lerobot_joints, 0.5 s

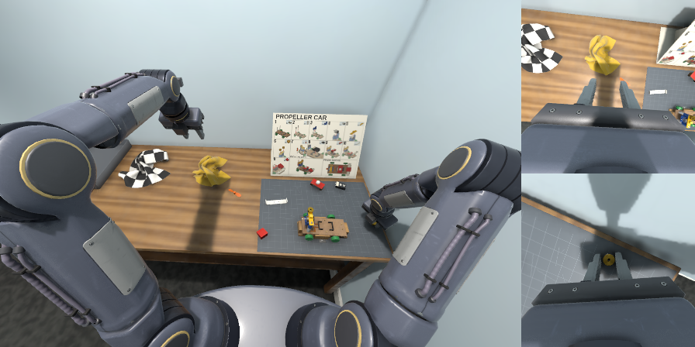R joints 12 37 -18 107 -59 21 89, 444 -438 20, 16 -30 -94, -88 -48 0, 26. L joints -30 21 -34 80 -8 57 -1, 569 253 331, 41 0 -91, 0 -100 0, 43. Torso joints 498. Base. Camera 52 3 728, 66 3 -75, 5 -100 0
{"right_j1.pos": 12.4, "right_j2.pos": 37.4, "right_j3.pos": -18.3, "right_j4.pos": 106.9, "right_j5.pos": -59.3, "right_j6.pos": 20.8, "right_j7.pos": 88.6, "right_grip.pos": 24, "left_j1.pos": -30.0, "left_j2.pos": 21.4, "left_j3.pos": -33.6, "left_j4.pos": 80.2, "left_j5.pos": -8.2, "left_j6.pos": 57.1, "left_j7.pos": -0.5, "left_grip.pos": 39, "t1.pos": 498.1, "forward.pos": 0.0, "left.pos": 0.0, "turn_left.pos": 0.0}

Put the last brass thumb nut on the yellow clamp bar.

{"right_j1.pos": 12.7, "right_j2.pos": 35.4, "right_j3.pos": -17.1, "right_j4.pos": 107.5, "right_j5.pos": -58.2, "right_j6.pos": 22.3, "right_j7.pos": 86.5, "right_grip.pos": 10, "left_j1.pos": -30.0, "left_j2.pos": 21.4, "left_j3.pos": -33.6, "left_j4.pos": 80.2, "left_j5.pos": -8.2, "left_j6.pos": 57.0, "left_j7.pos": -0.5, "left_grip.pos": 39, "t1.pos": 498.1, "forward.pos": 0.0, "left.pos": 0.0, "turn_left.pos": 0.0}
